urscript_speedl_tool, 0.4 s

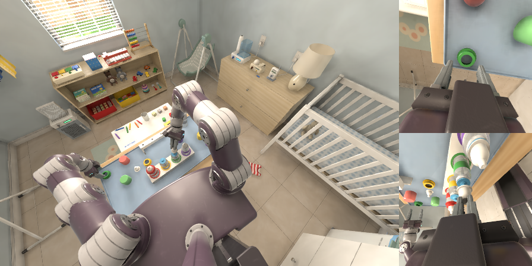R -159 741 356, -19 86 -48, 93 0 -37, 12. L -648 874 237, -1 100 0, 62 1 -79, 58. Base. Camera 945, 0 85 53, 100 0 0

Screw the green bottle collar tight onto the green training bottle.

speedl(in_tool([0.018, 0.001, 0.069, 0.00, 0.00, 0.00]), a=5) # right
rq_move(229) # right
speedl(in_tool([0.006, 0.009, 0.089, 0.00, 0.00, -0.02]), a=5) # left
rq_move(97) # left
set_base([0.000, 0.000, 0.000])
